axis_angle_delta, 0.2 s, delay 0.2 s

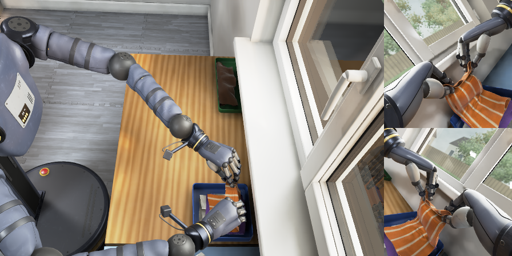R 744 -264 921, 49 43 -76, 61 45 65, 0, tips 15 38 125, 21 51 126, 4 52 126, -12 47 121, -27 49 110. L 743 -181 920, 50 -42 -76, -62 44 -65, 0, tips 15 -39 126, 22 -53 126, 4 -49 126, -13 -47 122, -27 -49 109. Base. Camera 577 -668 1846, 4 59 -80, 100 0 5

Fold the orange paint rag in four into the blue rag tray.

right position: 0.3 0.0 0.6; rotation: 0.63 -0.78 0.00 1.4; thumb: 0.2 2.4 -0.9; index: -0.2 -1.4 -0.6; middle: 0.0 -0.7 -0.3; ring: 0.0 0.0 0.0; little: 0.0 0.0 0.0
left position: 0.3 0.0 0.6; rotation: -0.44 -0.85 0.30 1.0; thumb: 0.0 -1.4 -0.4; index: -0.1 0.9 -0.3; middle: 0.0 0.5 -0.3; ring: 0.0 0.0 0.0; little: 0.0 0.0 0.0
base: 0.0 0.0 0.0
